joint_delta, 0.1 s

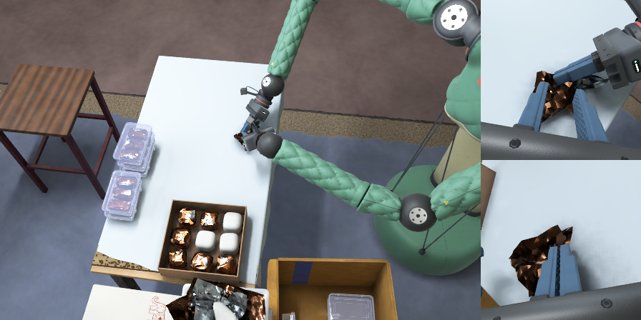R joints 45 87 -80 110 9 -15 -66, 682 -597 771, 78 14 -61, -24 -83 -51, 2. L joints 58 -13 -72 63 81 -54 139, 699 -535 840, -15 -75 -64, -98 19 0, 32. Torso joints 670. Camera 1296 302 2294, -29 -45 -85, -80 60 -4

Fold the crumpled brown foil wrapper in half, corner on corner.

R500500500500500500500503 L500498501495501500497500
